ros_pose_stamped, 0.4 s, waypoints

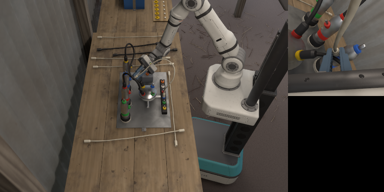R 555 155 985, 48 82 -32, 64 -7 77, 14. Base. Camera 229 1122 2057, 18 -61 -77, -96 -28 0
pose: {position: {x: 0.5551, y: 0.1547, z: 0.9848}, orientation: {x: -0.445, y: -0.680, z: -0.582, w: 0.030}}
gripper: {position: 0.0136}
base: {forward: 0.0000, left: 0.0000, turn_left: 0.000}

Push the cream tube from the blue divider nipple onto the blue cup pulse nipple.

pose: {position: {x: 0.5618, y: 0.1564, z: 0.9796}, orientation: {x: -0.443, y: -0.680, z: -0.583, w: 0.034}}
gripper: {position: 0.0000}
